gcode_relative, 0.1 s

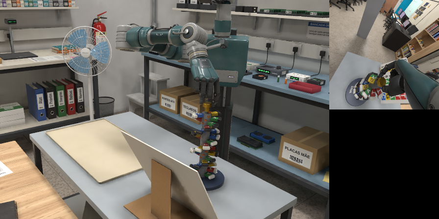R 573 5 1135, 0 0 -100, 85 52 0, 5, tips 2 33 124, 28 60 125, 7 44 69, -10 42 62, -22 41 56. Base. Camera 1581 106 1457, -92 -22 -33, -24 97 2

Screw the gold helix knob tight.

G91 G1 X0.0 Y0.0 Z0.0 A0.0 B0.0 C0.0 S0.0
M100 (thumb) 1.5 0.4 -0.7
M100 (index) -1.3 0.6 -0.3
